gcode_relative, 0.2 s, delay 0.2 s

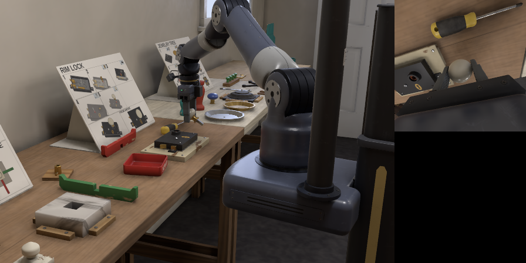R 563 -375 829, -4 -1 -100, 17 -99 0, 51. Base. Camera -315 1121 1266, 47 -84 -27, -87 -50 2

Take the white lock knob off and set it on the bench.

G91 G1 X-0.3 Y-1.2 Z-13.2 A-0.4 B1.3 C0.3 S40.8
